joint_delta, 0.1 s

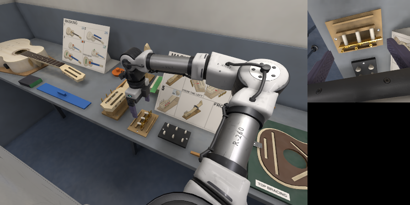R joints 16 108 -92 108 -73 87 0, 607 279 954, 0 -9 -100, 100 1 -1, 100. Torso joints 622. Camera 243 36 1416, 63 31 -71, 45 -90 0

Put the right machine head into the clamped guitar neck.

R523501489524498507496500
